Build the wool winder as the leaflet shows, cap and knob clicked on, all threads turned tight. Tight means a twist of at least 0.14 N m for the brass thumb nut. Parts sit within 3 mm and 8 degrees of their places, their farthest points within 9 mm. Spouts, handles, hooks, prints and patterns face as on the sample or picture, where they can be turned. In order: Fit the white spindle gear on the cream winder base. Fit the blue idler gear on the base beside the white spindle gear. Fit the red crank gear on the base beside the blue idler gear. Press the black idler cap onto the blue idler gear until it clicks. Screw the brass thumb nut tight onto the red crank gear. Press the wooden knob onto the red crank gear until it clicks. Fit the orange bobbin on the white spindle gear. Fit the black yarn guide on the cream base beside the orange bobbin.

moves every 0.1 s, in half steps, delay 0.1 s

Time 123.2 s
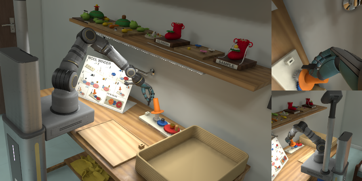C523 R539663600532586461576501565014t513526604i520552605m505552605e445574586

R501538506
hold
R500504500
hold
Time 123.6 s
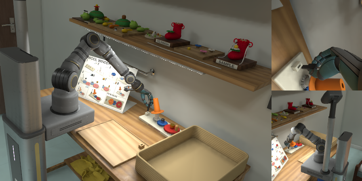C523 R540672602533586462576500565014t513526604i520552605m505552605e449578588

hold
hold
Rt500512496i500496498
R500498498
R500498496
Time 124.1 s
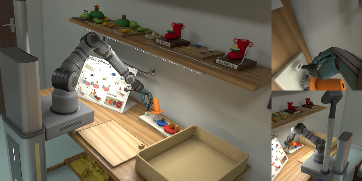C523 R539672602533586462576500565013t512527604i520552605m505552605e449578588

hold
hold
hold
R500500500502500500500
R500506498504502498500
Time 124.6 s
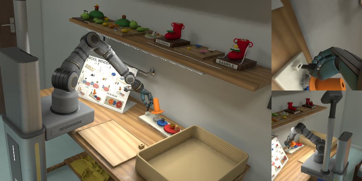C523 R539672602533586462576500565013t512527604i521552604m505552605e449578588

R500510496508504497500e518492484
R500512496508504497500e520492484
R500510498506504497500e518494486
R500512500e513500493
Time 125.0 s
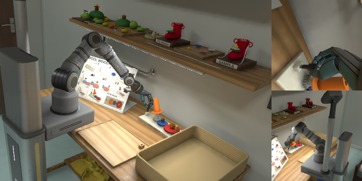C523 R539673601533587465577496564013t512527604i521552604m505552605e451577586

R500512500e510504497
R500514500e508504499
R500512498e508506501
R500510500e506504501
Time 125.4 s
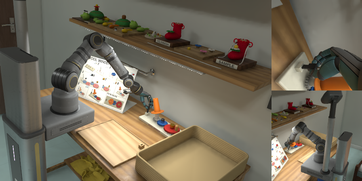C523 R539676601534587465578495563013t512527604i521552604m505552605e453577585

Rt501508498i499497500e504502500
Rt502509497i499495499
Ri499494499
Rt502509497i499492498
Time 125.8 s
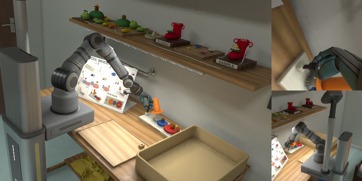C523 R539676601534587465578495563011t512529603i521554605m505550604e454577585

R502504498502500500500t502512497i498491498m499495498
R502510496504502502500t502513496i498490497m499494497
R503518494508504503500t502514496
R503524494509504505500t503514495i498488496
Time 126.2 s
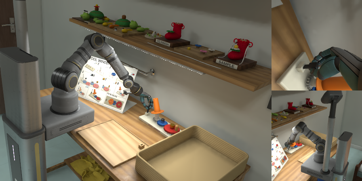C523 R539677601533588466578494562009t512530603i521554605m504548603e454577584

R503526494511506505500
R503528494511506505500
R502526496509504505500
Rm501497499
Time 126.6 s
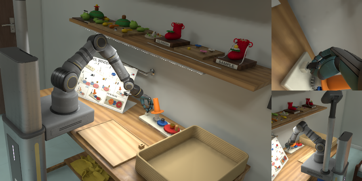C523 R539680601530591471580492559008t511530603i521554605m504547603e459577581

R502512498
R500506498t504514495m501499500
R500502500
hold
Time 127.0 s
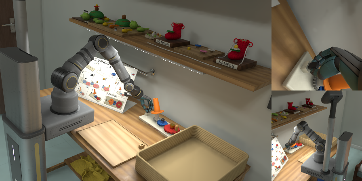C523 R540681600529592473581492558007t511530603i521554605m505546603e461577580

hold
R502500500500500500500
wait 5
Rt504514495i497487496
hold
hold
Rt503510497i498491497m500499500
R500504500500502500500t501502499i500498499m500499500
Rt500499500i500501500m500501500
Rt500499500i500501500m500502500
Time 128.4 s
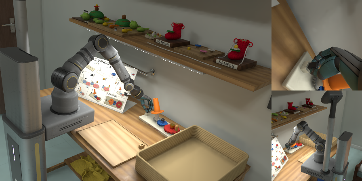C523 R540681600529592473581492558009t512529603i521554605m505547604e461577580

Rt500498500i500502500m500503500
R500498500t500498500i500502500m500503500
R495484505t500493501i500506500m500510501
R491464511t501487501i499511500m500519501
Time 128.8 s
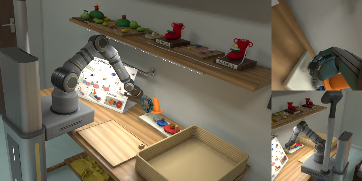C523 R539681600529592472581492557015t512526603i521557606m505550603e460577580

R482440516t501488501i499508500m500520501
R472418517502500498500m500513500
R457402505505500495500t500496500m500502500
R441400487507500491500m500497501
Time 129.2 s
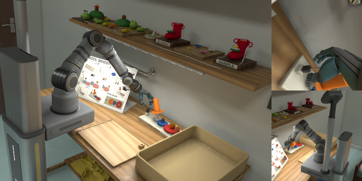C523 R536670603530592473581491558041t512514605i521566606m505570605e453573581

R419430466507500489500
R403466450507500491500m500498500
R400508446500500498500
R405532450495500505500
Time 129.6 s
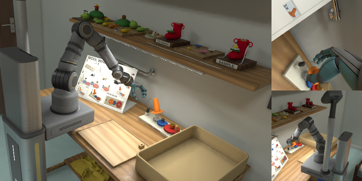C523 R522659598535591477580483557041t512513604i521566606m505567605e441560572

R424538461491500511500
R447530471490500513500
R472518485
R489508493
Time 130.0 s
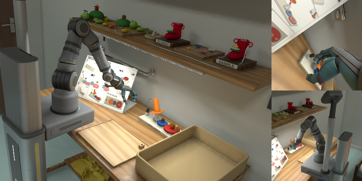C523 R509664591530592474581490558041t512513604i521566606m505566605e437557567

hold
hold
hold
hold
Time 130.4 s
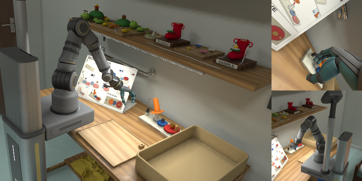C523 R508665591529592473581492558041t512513604i521566606m505566605e437557567

hold
hold
hold
hold
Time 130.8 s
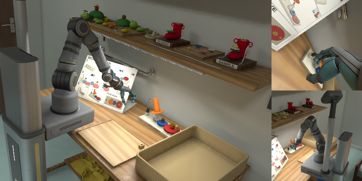C523 R508665591529592473581492558041t512513604i521566606m505566605e437557567

hold
hold
hold
hold
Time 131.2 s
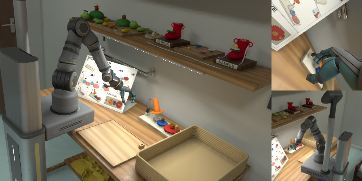C523 R508665591529592473581492558041t512513604i521566606m505566605e437557567

done
